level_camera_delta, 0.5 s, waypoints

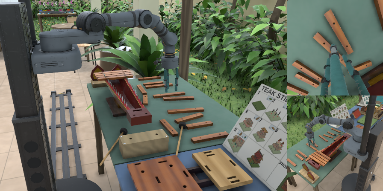R 162 560 1491, 5 100 1, 28 -1 -96, 56. Base. Camera 614, 0 38 93, 100 0 0

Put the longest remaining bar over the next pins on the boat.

R499534500500500500500 B500500500
